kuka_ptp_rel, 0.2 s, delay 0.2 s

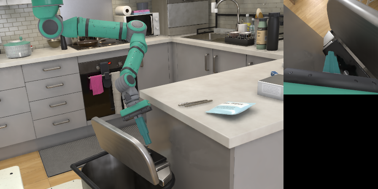R joints 16 84 121 111 -36 -46 155, 277 -579 764, 6 -56 -83, -77 50 -39, 0. Camera -211 -1590 1341, 41 86 -31, 89 -45 -8

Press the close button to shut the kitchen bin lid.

PTP_REL {A1 0.08, A2 -0.18, A3 0.09, A4 -0.19, A5 0.16, A6 0.08, A7 -0.01}
GRIP(0.2)
